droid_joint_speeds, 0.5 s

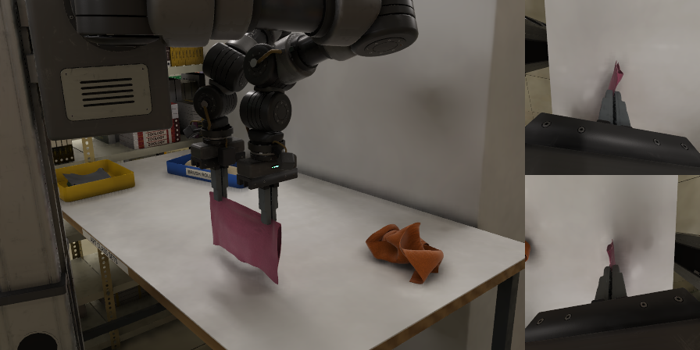R joints 87 -1 -115 123 -70 -15 103, 319 -47 144, -1 0 -100, -95 -31 1, 2. L joints 88 2 -124 140 -67 -26 150, 265 124 144, -1 0 -100, 95 31 -1, 2. Torso joints 858. Base. Camera 22 -938 514, 29 91 -29, 95 -32 -4

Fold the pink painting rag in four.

[-0.12, 0.00, -0.02, -0.64, 0.09, 0.39, -0.60, 1.00, -0.13, 0.45, 0.06, -0.47, 0.25, 0.33, -0.94, 1.00, 0.000, 0.000, 0.000, 0.000]
